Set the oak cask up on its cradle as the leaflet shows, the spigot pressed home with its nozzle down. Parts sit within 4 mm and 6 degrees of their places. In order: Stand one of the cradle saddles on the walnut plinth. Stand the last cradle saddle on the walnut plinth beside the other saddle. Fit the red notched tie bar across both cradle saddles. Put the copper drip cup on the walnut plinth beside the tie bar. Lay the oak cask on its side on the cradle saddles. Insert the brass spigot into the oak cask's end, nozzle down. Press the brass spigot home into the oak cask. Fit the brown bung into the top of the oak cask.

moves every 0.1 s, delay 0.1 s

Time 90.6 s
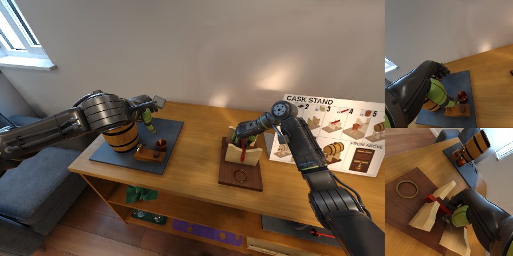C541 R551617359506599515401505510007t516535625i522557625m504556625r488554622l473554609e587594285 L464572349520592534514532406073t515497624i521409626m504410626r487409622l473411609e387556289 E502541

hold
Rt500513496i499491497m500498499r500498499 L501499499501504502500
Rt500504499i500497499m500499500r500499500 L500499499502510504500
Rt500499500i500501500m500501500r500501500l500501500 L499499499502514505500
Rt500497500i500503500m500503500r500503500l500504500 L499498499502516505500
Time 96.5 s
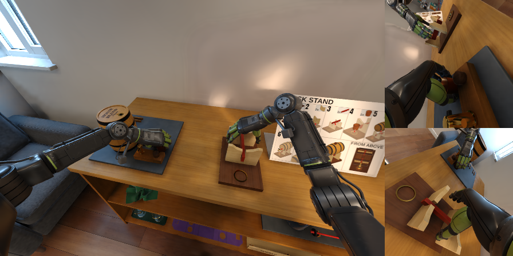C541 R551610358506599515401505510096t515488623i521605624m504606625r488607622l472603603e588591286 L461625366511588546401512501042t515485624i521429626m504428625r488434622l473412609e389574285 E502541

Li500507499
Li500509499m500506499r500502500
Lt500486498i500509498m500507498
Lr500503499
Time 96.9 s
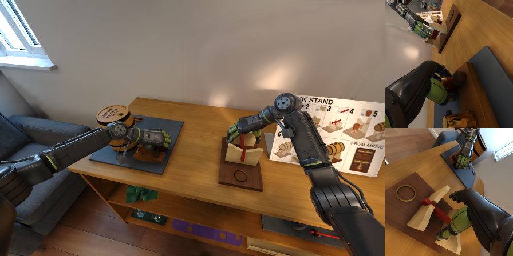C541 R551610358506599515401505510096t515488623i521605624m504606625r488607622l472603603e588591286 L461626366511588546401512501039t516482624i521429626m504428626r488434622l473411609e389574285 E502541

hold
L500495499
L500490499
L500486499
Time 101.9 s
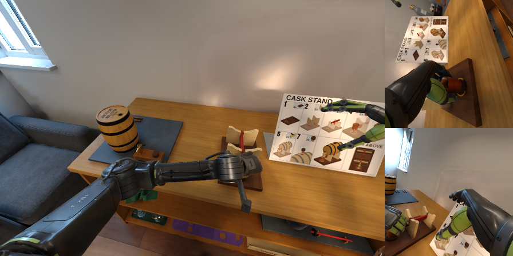C541 R600567330443572540477439576096t515488623i521605624m504606625r488607622l472603603e606601253 L547620330498589546403511476039t515483625i520429626m504429625r488435622l473411609e448589302 E502541

Lr500502499
hold
hold
hold
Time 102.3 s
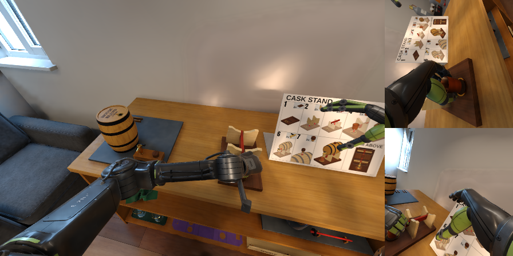C541 R600567330443572540477439576096t515488623i521605624m504606625r488607622l472603603e606601253 L547620330498589546403511476039t515483624i520429626m505429625r488436621l473411609e448589302 E502541

hold
L498500500498500500500
L498502500497500499500t500485497r500500501
L498503500497500499500
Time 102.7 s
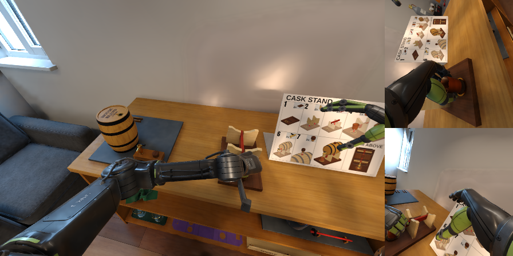C541 R600567330443572540477439576096t515488623i521605624m504606625r488607622l472603603e606601253 L546621330499590544403510476039t516483624i520429626m505429625r488436621l473411609e448589302 E502541

L498504499497500500500
L498506500
L499508499
L499505499
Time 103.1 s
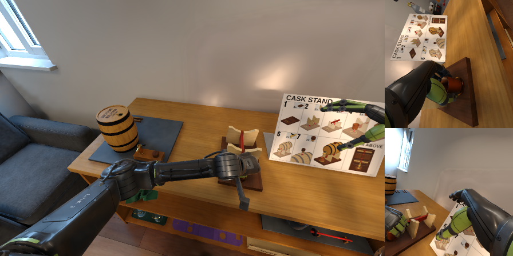C541 R600567330443572540477439576096t515488623i521605624m504606625r488607622l472603603e606601253 L546624330499591541403510476039t516483624i520429626m505429625r488435622l473411609e447590301 E502541

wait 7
Lt500486498
L499500499t500493499i500504499m500503499l500499500
Lt500501500i500499500m500499500
Lt500502500i500497500m500498500r500497500l500498499
Lt500504500i500496500m500496500r500495500l500496499
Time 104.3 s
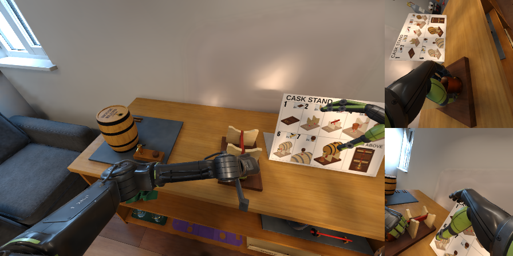C541 R600567330443572540477439576096t515488623i521605624m504606625r488607622l472603603e606601253 L546625330499591541403510476042t515484624i520428626m504428625r488435622l473411609e447591301 E502541

Lt500511500i500486500m500487500r500482500l500493497
Lt500521500i500476500m500476500r500473500l500487494
Lt500524499i500472499m500472500r500467500
Lr500477499
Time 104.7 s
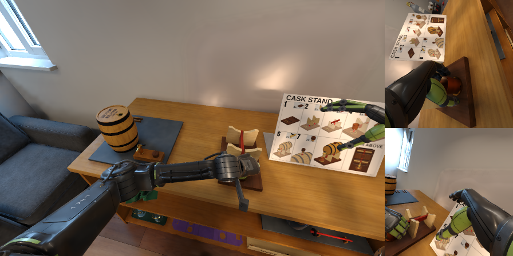C541 R600567330443572540477439576096t515488623i521605624m504606625r488607622l472603603e606601253 L546625330499591541403510476079t515501625i520407626m504408626r487411623l472399604e447591301 E502541

Lr500488499
Lm500497500r500496499
hold
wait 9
L499493497
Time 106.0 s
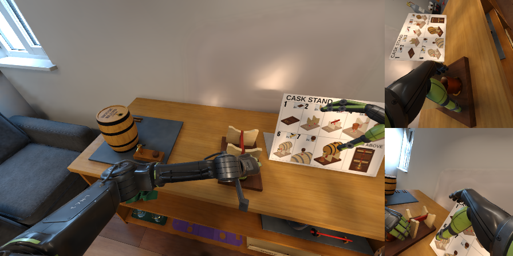C541 R600567330443572540477439576096t515488623i521605624m504606625r488607622l472603603e606601253 L546625330499591541403510476096t515513623i521394624m504393625r487393622l472396603e447591301 E502541

L499484495
L499477492
L497474489
L493470484
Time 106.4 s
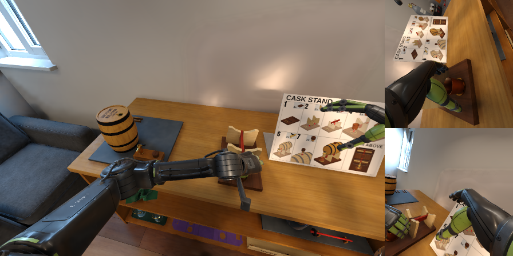C541 R600567330443572540477439576096t515488623i521605624m504606625r488607622l472603603e606601253 L546619328499591541403510476096t515513623i521394624m504393625r487393622l472396603e448589302 E502541

L489467478
L488469476
L489475479
L492485486
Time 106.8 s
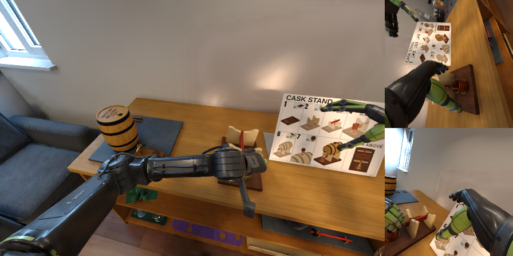C541 R600567330443572540477439576096t515488623i521605624m504606625r488607622l472603603e606601253 L543606320499591542403510476096t515513623i521394624m504393625r487393622l472396603e447585304 E502541

L496494494
L499498499
hold
hold
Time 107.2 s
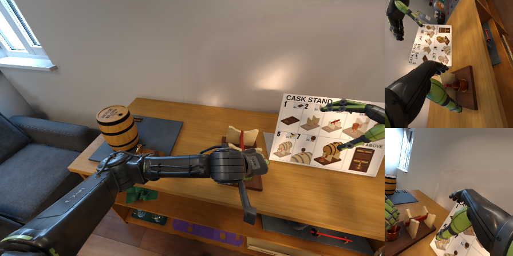C541 R600567330443572540477440576096t515488623i521605624m504606625r488607622l472603603e606601253 L541603317499591541403510476096t515513623i521394624m504393625r487393622l472396603e446584305 E502541

hold
B501501501
B506508509
R498499499 B515521523
B524533536
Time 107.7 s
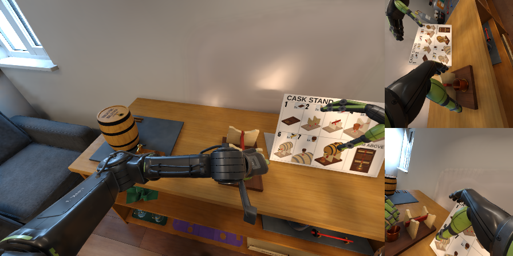C541 R600567330443572540477439576096t515488623i521605624m504606625r488607622l472603603e605601254 L540603317499591542403510476096t515513623i521394624m504393625r487393622l472396603e445584306 E502541

B528540544
B528540544
B524534537
B516522524
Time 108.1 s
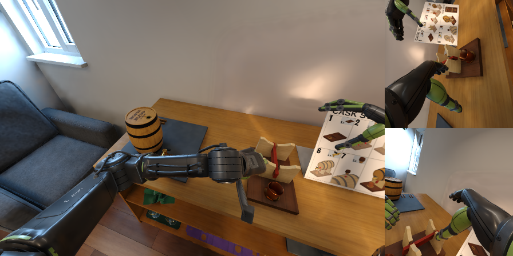C541 R599567330443572539476440576096t515488623i521605624m504606625r488607622l472603603e606601252 L540603317499591541404510476096t515513623i521394624m504393625r487393622l472396603e446584303 E502541

B506509509
hold
R505499496500500501500
hold
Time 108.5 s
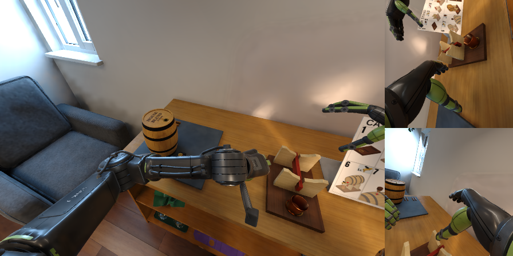C541 R601567329443572540476439576096t515488623i521605624m504606625r488607622l472603603e607602252 L542602316499591541403510476096t515513623i521394624m504393625r487393622l472396602e448584304 E502541

hold
hold
hold
hold
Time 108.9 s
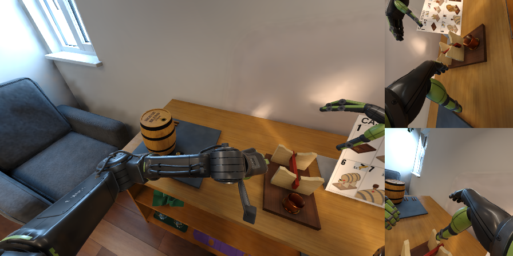C541 R600567330443572539477440576096t515488623i521605624m504606625r488607622l472603603e606601253 L541603317499591541403510476096t515513623i521394624m504393625r487393622l472396603e446584304 E502541

hold
hold
hold
E490500
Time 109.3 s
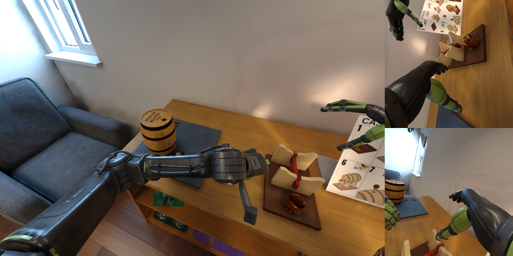C541 R600567330443572539477440576096t515488623i521605624m504606625r488607622l472603603e606601253 L541603317499591541403510476096t515513623i521394624m504393625r487393622l472396603e447584305 E502541

E469500
E446500
E438500
E452500
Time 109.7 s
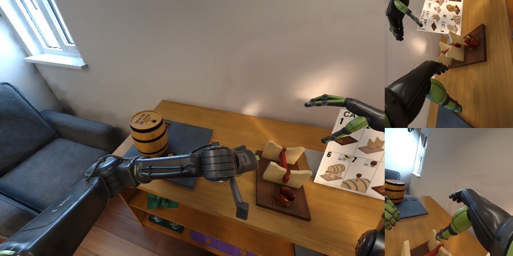C541 R589567340439572533469440574096t515488623i521605624m504606625r488607622l472603603e603601264 L531603321495591541406510466096t515513623i521394624m504393625r487393622l472396603e439584299 E497541

hold
hold
hold
hold
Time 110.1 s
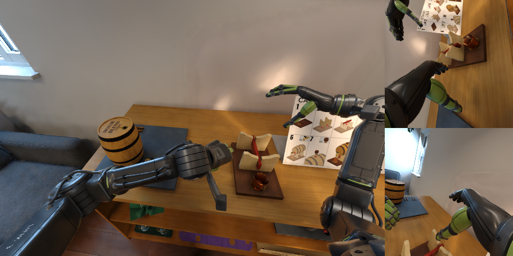C541 R569567353434572523457440567096t515488623i521605624m504606625r488607622l472603603e595601281 L516603325488591540413510451096t515513623i521394624m504393625r487393622l472396603e428584288 E487541

hold
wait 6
L486494504500496500500
L472488510501493500500
L460482515500490500500l499499500
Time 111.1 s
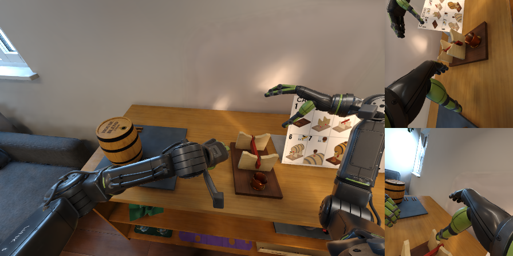C541 R569567354434572522457440567096t515488623i521605624m504606625r488607622l472603603e595601281 L511601327486591539415510448096t515513623i521394624m504393625r487393622l472396602e426584288 E487541

L454480517500487500500
L452478518499486501500
L452478518499486501500l500499499
L452479518499486501500
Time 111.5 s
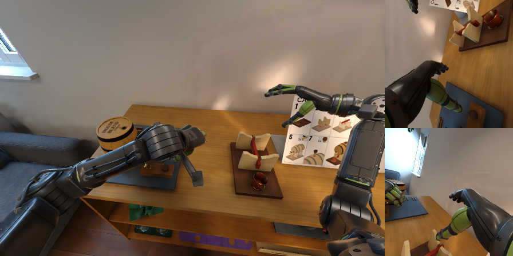C541 R569567354434572522457440567096t515488623i521605624m504606625r488607622l472603603e595601281 L492593334479591535426509433096t515513623i521394624m504393625r487393622l472397603e416580287 E487541

L452480517499486501500
L451480517498486501500
L450481517498486500500
L449484516498486500500
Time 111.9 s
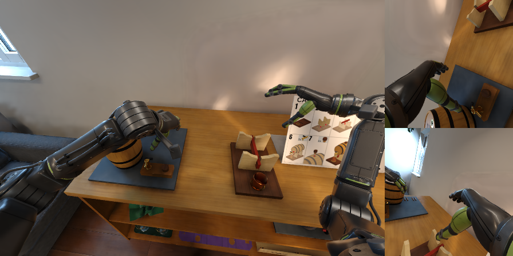C541 R569567354434572522457440567096t515488623i521605624m504606625r488607622l472603603e595601281 L471584342472592528442507419096t515513623i521394624m504393625r487393622l473399604e407574285 E487541

L448486515498486500500e480487492
L447488515498487500500e480487491
L447491515498488500500
L447495514498489500500
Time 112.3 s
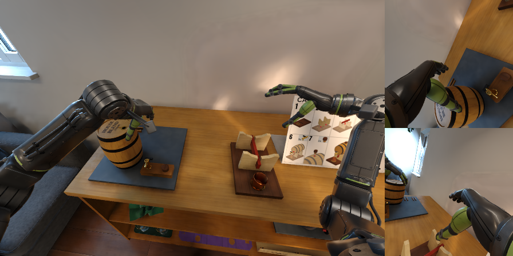C541 R569567354434572522457440567096t515488623i521605624m504606625r488607622l472603603e595601281 L448579349468593518460504409096t515513623i521394624m504393625r487393622l473399604e398569281 E487541

L448498513498489499500
L456502510498491499500
L467505507498493499500
L483504503
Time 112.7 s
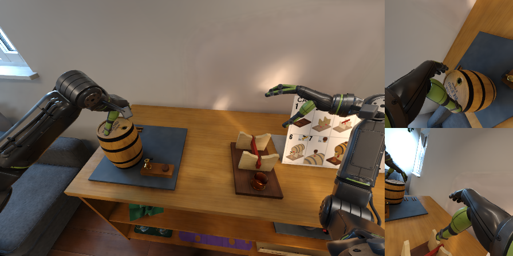C541 R569567354434572522457440567096t515488623i521605624m504606625r488607622l472603603e596601281 L428579354467594510474501404096t515513623i521394624m504393625r487393622l473399604e391567276 E487541

hold
hold
hold
L499499499
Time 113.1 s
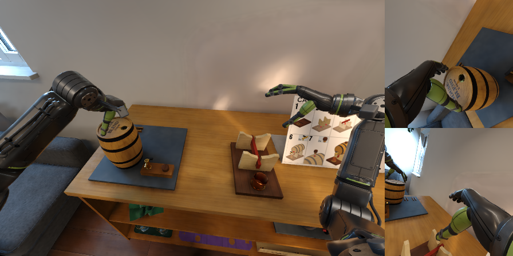C541 R569567354434572522457440567096t515488623i521605624m504606625r488607622l472603603e596601281 L425580354467594509475501403096t515513623i521394624m504393625r487393622l473399604e390567275 E487541

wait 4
Li501498500
Lt500506498i501492497m500496498r500498499l499496498
Lt500514492i500484490m500488492r500491495l499493496
Lt499520487i500480486m500483488r500485491l499489493
Lt500517486i500484487m500483487r500485489l498485487
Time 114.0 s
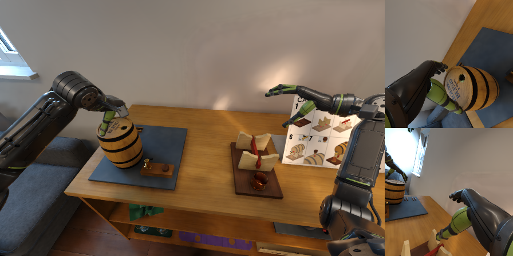C541 R569567354434572522457440567096t515488623i521605624m504606625r488607622l472603603e596601281 L425580354467594509475501403096t515519620i521386620m504388623r487390620l472395602e390567275 E487541

Lm500488490r500486489l498484485
Lr500491492
Lm500497498r500494495
Lr500498498l499497496
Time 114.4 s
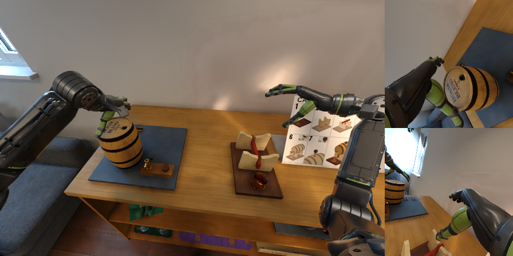C541 R569567354434572522457440567096t515488623i521605624m504606625r488607622l472603603e596601281 L425580354467594509475501403096t515536606i521370608m504371609r487371606l470378587e390567275 E487541

hold
hold
L499508498t500496504i500507506m500505505r500505504l502505506
L499517497t500496505
L499521496500499500500t500496504i500508506m500506505r500505504l502505505
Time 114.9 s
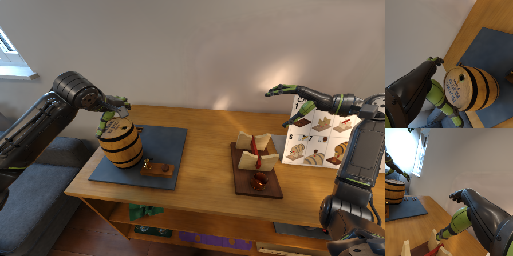C541 R569567354434572522457440567096t515488623i521605624m504606625r488607622l472603603e596601281 L425581354467594509475501403096t515535607i521371609m504371610r487371605l470378587e390568274 E487541

L500519497t500497503i500508505m500506504r500504504l501505505
L500511498t500497502i500507504m500506504r500504504l500505504
Lt500497502i500506504m500506504r500505504l500504504
Lt500502498i500499500m500505504r500506504l500504504
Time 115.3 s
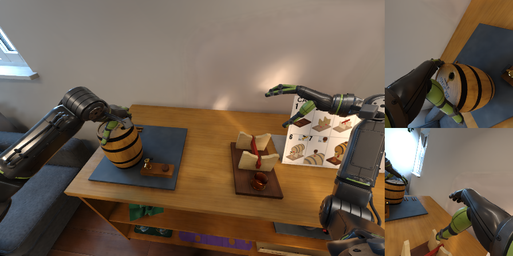C541 R569567354434572522457440567096t515488623i521605624m504606625r488607622l472603603e596601281 L425589354467594509476501403096t515530612i521381616m504379616r487377611l472385594e390572272 E487541

L499500498m500505503r500505504l500504504
Lt500494503i500505502m500502500r500507505l500503502
Lt500479510i500514505m500506500r500505503
Lt501466513i499521507m500511502
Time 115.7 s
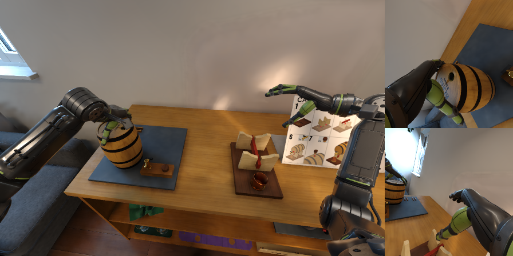C541 R569567354434572522457440567096t515488623i521605624m504606625r488607622l472603603e595601281 L425589354467594509476501403096t515530612i521381617m504382619r487384617l472391599e389572272 E487541

Lt502466511i499522507m500513503r500508503
Lt502466509i499525508m500516504l500502502
Lt501466508i499526508r501509503
Lm501516504
